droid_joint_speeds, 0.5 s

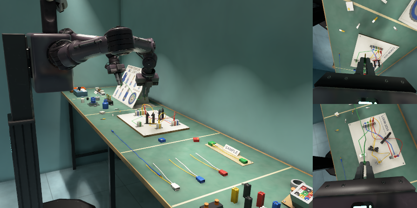R joints 117 60 -116 112 -58 22 70, 482 -174 213, 10 43 -90, 97 -22 0, 7. L joints 117 60 -115 112 -59 22 69, 481 174 214, 10 -43 -90, 98 22 0, 7. Torso joints 728. Base. Camera -156 -1426 526, 48 84 -25, 87 -49 2

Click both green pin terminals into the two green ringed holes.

[-0.03, 0.08, 0.00, 0.13, 0.02, -0.10, 0.08, 1.00, -0.04, 0.01, -0.02, 0.01, 0.03, -0.01, -0.07, 1.00, 0.000, 0.000, 0.000, 0.000]
